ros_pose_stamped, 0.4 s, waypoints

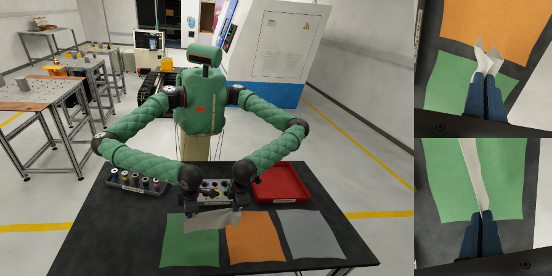R 863 -254 1048, -1 1 -100, 100 -6 -1, 2. L 874 -60 1049, 0 -1 -100, 100 -6 0, 2. Base. Camera 1336 -359 1747, -79 25 -56, 26 96 7
right_pose: {position: {x: 0.8631, y: -0.2539, z: 1.0482}, orientation: {x: -0.728, y: -0.686, z: 0.000, w: 0.005}}
right_gripper: {position: 0.0024}
left_pose: {position: {x: 0.8736, y: -0.0596, z: 1.0492}, orientation: {x: 0.728, y: 0.686, z: -0.002, w: 0.003}}
left_gripper: {position: 0.0022}
base: {forward: 0.0000, left: 0.0000, turn_left: 0.000}

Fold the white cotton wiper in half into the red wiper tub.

right_pose: {position: {x: 0.8629, y: -0.2553, z: 1.0481}, orientation: {x: -0.728, y: -0.686, z: 0.000, w: 0.004}}
right_gripper: {position: 0.0002}
left_pose: {position: {x: 0.8740, y: -0.0607, z: 1.0491}, orientation: {x: 0.727, y: 0.686, z: 0.000, w: 0.002}}
left_gripper: {position: 0.0000}
base: {forward: -0.0001, left: 0.0006, turn_left: 0.084}
